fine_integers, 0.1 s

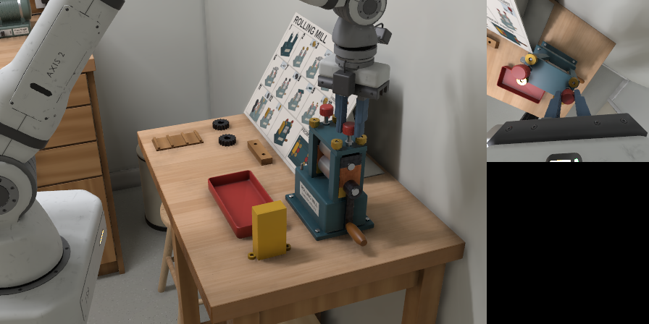R 628 148 1076, 0 0 -100, 77 -64 0, 24. Base. Camera 396 -794 1551, 4 87 -49, 100 -6 -3
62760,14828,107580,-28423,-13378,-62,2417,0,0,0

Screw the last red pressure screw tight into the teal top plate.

62778,14837,107657,-30951,-5433,-58,72,21,3,1
